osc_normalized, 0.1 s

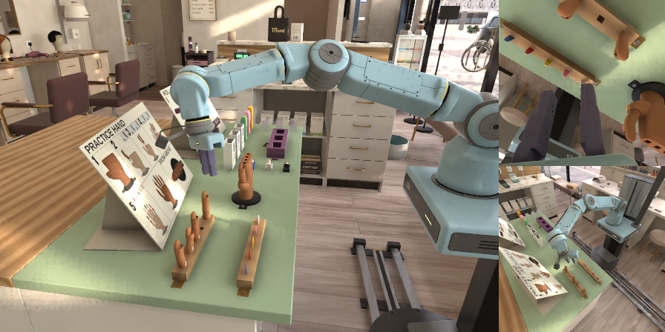R 713 158 180, -19 18 -97, 66 -71 -26, 27. Base. Camera 495 876 514, 14 -91 -40, -99 -16 0

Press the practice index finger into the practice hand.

[0.008, 0.057, -0.012, 0.055, -0.052, 0.086, 0.26, 0.000, 0.000, 0.000]
